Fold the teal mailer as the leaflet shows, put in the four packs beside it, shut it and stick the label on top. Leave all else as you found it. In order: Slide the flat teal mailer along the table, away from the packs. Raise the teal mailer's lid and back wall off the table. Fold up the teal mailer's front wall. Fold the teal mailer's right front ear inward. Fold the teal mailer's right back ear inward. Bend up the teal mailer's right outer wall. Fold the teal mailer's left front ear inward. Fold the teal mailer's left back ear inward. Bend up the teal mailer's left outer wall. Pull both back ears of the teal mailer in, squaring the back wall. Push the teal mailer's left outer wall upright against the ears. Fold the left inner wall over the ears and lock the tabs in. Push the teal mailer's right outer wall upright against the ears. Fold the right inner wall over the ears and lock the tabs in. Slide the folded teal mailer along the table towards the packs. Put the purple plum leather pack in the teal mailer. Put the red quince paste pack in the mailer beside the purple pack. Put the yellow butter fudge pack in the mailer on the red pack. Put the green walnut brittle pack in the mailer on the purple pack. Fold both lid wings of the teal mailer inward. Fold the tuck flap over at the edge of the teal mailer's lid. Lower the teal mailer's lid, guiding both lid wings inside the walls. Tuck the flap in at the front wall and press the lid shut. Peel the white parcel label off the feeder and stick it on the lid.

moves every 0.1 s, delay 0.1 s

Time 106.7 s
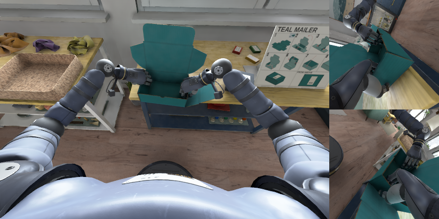C559 R531628346502598517400502498000t517540623i522554625m505550625r488546620l473550609e604598284 L473627368518587547402512515021t515466623i521430625m504431625r488431621l473430609e398600288 E503559

Lt501487496i500505499r500502500
Lt502486496i500506499m500506499
Lt502485495i500507499l500501500
Rt501520491i498489496 L501500500500501499500t502483494i500508498m501507498r500502499l500501500
L500500500499502497500t502482493i500509498m501508497r500503499l500502500
L500500500499503495500t502480493
L500499500499503494500t502480492i500509498r500502500
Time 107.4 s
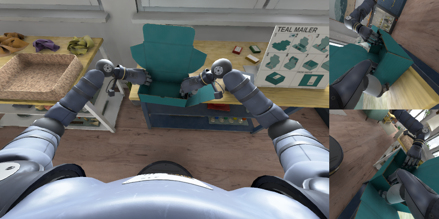C559 R531628346502598517400502498000t517540623i520553625m505550625r488546621l473550609e604598284 L473627368520586546402514516019t515465623i521431625m504432625r488433621l473432609e399600287 E503559

L499499500499504493500t503479492i500510498m500508498
L499499500500504492500t503479491m500509497r500503499
L500499500500503494500t503478491i499511497r500504499l500502500
L501499500500502496500t503478491i499511497m500509497
Lt503478491
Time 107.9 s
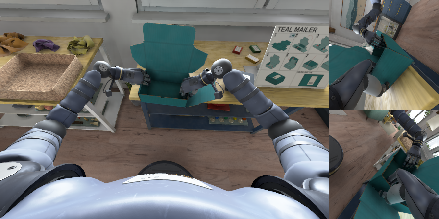C559 R531628346502598517400502498000t517539623i520553625m505550625r488546621l473550609e604598284 L473627368533584544406526522014t516463622i521433625m504433625r487433621l473433609e400602286 E503559

Rt501521491i500491496r500498499 Lt503477490i500510497r501504499l500504499
L501499499t503475489i500511497m500509497r501504499
Lm500509497l501504499
Lr500504499
hold
